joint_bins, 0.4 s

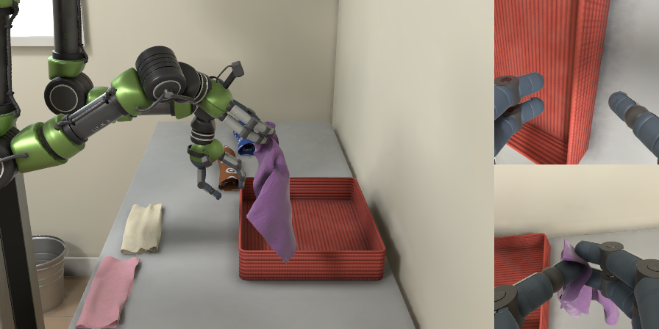R joints 0 -15 137 42 -73 76, 516 -152 1208, 82 -1 -57, -1 -100 0, 0, tips 0 -3 141, 12 7 144, -12 7 144. L joints -2 -12 105 0 -103 1, 436 209 932, 50 -1 -87, -87 2 -50, 53, tips 0 36 145, 12 -35 146, -12 -34 147. Torso joints 815. Base. Camera 478 -1269 1587, 0 93 -37, 100 0 0

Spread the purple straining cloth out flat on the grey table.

125 133 124 125 129 131 0 128 128 128 128 128 128 128 128 128 128 128 128 128 128 128 108 128 128 128 128 128 128 128 128 128 128 121 125 128
